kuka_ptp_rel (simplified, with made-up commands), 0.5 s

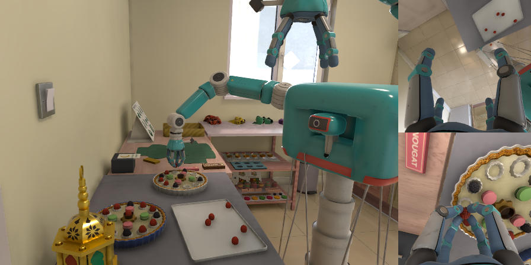R joints 81 83 -116 81 112 -51 -41, 429 -566 832, 0 -1 -100, 72 70 0, 15, tips 0 -13 124, 15 0 123, 0 16 124, -15 0 123. L joints 124 43 -88 44 -62 115 -59, 523 219 1296, 0 0 -100, 0 -100 0, 126, tips 0 73 123, 73 0 123, 0 -73 123, -73 0 123. Torso joints 445. Base. Camera 952 605 1272, -47 -85 -21, -88 48 2

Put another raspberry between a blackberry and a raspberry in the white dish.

R: PTP_REL {A1 -3.15, A2 -2.09, A3 0.59, A4 -1.94, A5 0.42, A6 2.30, A7 -0.49}
R: GRIP(0.7)
